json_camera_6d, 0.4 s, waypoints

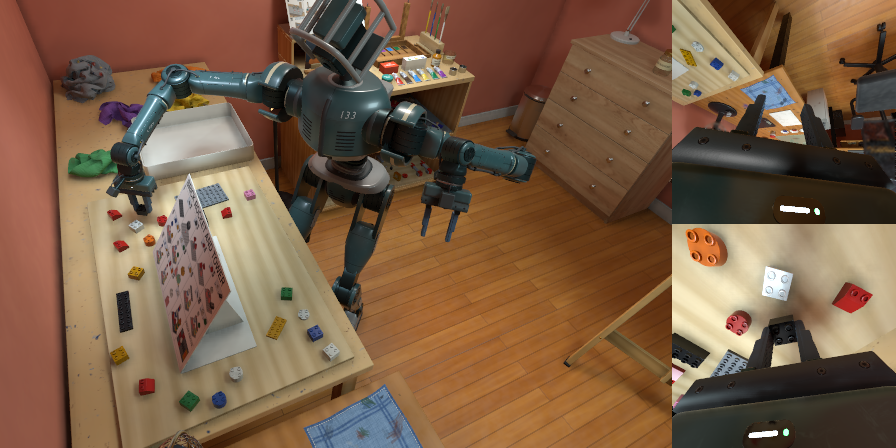R -620 -52 1379, -7 71 70, -99 -13 3, 31. L 249 25 1069, -18 94 30, 97 22 -12, 50. Base. Camera 1037, 7 -70 -71
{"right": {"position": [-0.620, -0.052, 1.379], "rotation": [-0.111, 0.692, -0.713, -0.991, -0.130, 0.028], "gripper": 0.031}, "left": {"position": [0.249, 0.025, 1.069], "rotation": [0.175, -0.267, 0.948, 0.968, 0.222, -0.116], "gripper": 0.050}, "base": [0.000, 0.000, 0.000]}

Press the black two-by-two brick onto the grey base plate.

{"right": {"position": [-0.531, -0.100, 1.411], "rotation": [0.365, 0.674, -0.642, -0.928, 0.208, -0.309], "gripper": 0.001}, "left": {"position": [0.248, 0.025, 1.069], "rotation": [0.175, -0.267, 0.948, 0.968, 0.222, -0.116], "gripper": 0.050}, "base": [0.000, 0.000, 0.000]}
